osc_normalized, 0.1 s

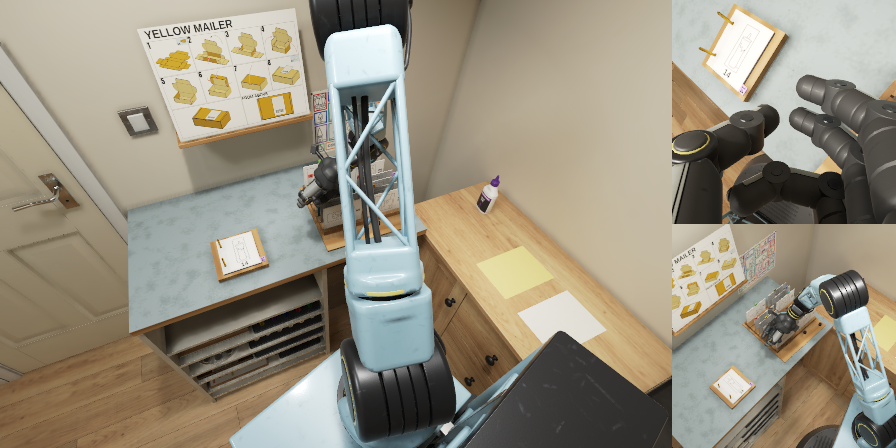R 618 -227 183, 37 52 -77, 29 -85 -44, 8, tips 0 -16 175, 30 19 178, 0 15 178, -30 -25 119. Camera 1 154 905, 51 -41 -76, -63 -78 0

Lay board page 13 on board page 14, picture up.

[0.010, -0.096, 0.046, -0.066, -0.030, 0.088, 0.90, 0.000, 0.000, 0.000, 0.000, 0.000, 0.000, 0.000, 0.000, 0.000, 0.000, 0.000, 0.000]
